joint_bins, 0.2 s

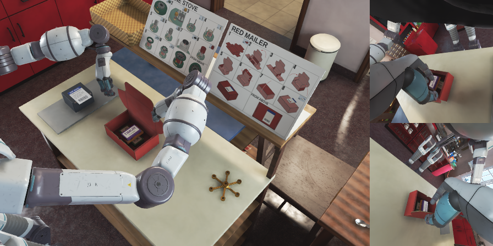R joints 69 34 -51 73 104 -105 -129, 704 -168 238, 14 40 -91, -93 37 2, 21, tips 21 29 153, 22 87 155, 9 55 93. L joints 66 38 -53 82 102 -94 -98, 669 160 216, 9 -16 -98, 67 74 -5, 37, tips 21 -30 153, 30 -86 155, 6 -88 154. Torso joints 546. Base. Camera 85 -883 1302, 47 45 -76, 69 -73 0

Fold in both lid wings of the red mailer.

128 128 128 128 128 128 128 45 128 128 128 128 128 128 128 128 128 132 123 129 116 131 113 90 80 128 129 128 128 127 128 128 128 128 128 128 128 128
